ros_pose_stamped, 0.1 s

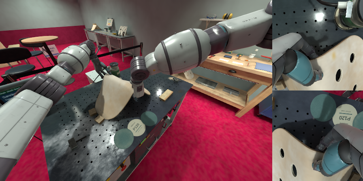R 675 -64 1088, 82 24 -52, -50 -15 -85, 12, tips 23 49 152, 30 75 154, 6 89 152. L 902 125 1085, -36 -76 -53, -21 -49 85, 14, tips 22 -48 152, 30 -76 154, 6 -89 152. Base. Head -8 40. Camera 177 -13 1493, 75 -10 -65, -14 -99 0
right_pose: {position: {x: 0.6746, y: -0.0643, z: 1.0881}, orientation: {x: -0.700, y: 0.521, z: -0.295, w: 0.389}}
right_gripper: {position: 0.0124}
right_thumb: {thumb_x: 0.0226, thumb_y: 0.0489, thumb_z: 0.1521}
right_index: {index_x: 0.0304, index_y: 0.0748, index_z: 0.1541}
right_middle: {middle_x: 0.0062, middle_y: 0.0886, middle_z: 0.1522}
left_pose: {position: {x: 0.9022, y: 0.1246, z: 1.0854}, orientation: {x: 0.856, y: -0.183, z: -0.112, w: 0.470}}
left_gripper: {position: 0.0139}
left_thumb: {thumb_x: 0.0223, thumb_y: -0.0483, thumb_z: 0.1523}
left_index: {index_x: 0.0297, index_y: -0.0761, index_z: 0.1539}
left_middle: {middle_x: 0.0061, middle_y: -0.0891, middle_z: 0.1524}
base: {forward: 0.0000, left: 0.0000, turn_left: 0.000}
head: {pan: -0.137, tilt: 0.705}

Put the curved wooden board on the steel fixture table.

right_pose: {position: {x: 0.6736, y: -0.0633, z: 1.0889}, orientation: {x: -0.702, y: 0.520, z: -0.298, w: 0.385}}
right_gripper: {position: 0.0000}
right_thumb: {thumb_x: 0.0218, thumb_y: 0.0641, thumb_z: 0.1465}
right_index: {index_x: 0.0295, index_y: 0.0570, index_z: 0.1472}
right_middle: {middle_x: 0.0060, middle_y: 0.0879, middle_z: 0.1528}
left_pose: {position: {x: 0.9015, y: 0.1271, z: 1.0862}, orientation: {x: 0.859, y: -0.184, z: -0.110, w: 0.466}}
left_gripper: {position: 0.0000}
left_thumb: {thumb_x: 0.0183, thumb_y: -0.0640, thumb_z: 0.1463}
left_index: {index_x: 0.0294, index_y: -0.0590, index_z: 0.1474}
left_middle: {middle_x: 0.0061, middle_y: -0.0890, middle_z: 0.1525}
base: {forward: 0.0000, left: 0.0001, turn_left: 0.000}
